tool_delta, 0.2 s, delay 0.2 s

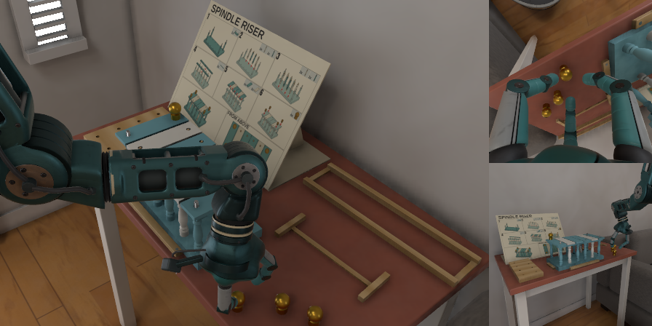R -2 695 560, 8 96 27, 28 -28 92, 45, tips 0 -31 152, 27 16 152, -27 15 152. Base. Camera 763, 1 62 78, 100 -1 0

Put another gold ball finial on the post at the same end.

R500499503500499500501t500499500i501500500m500500500 B500500500
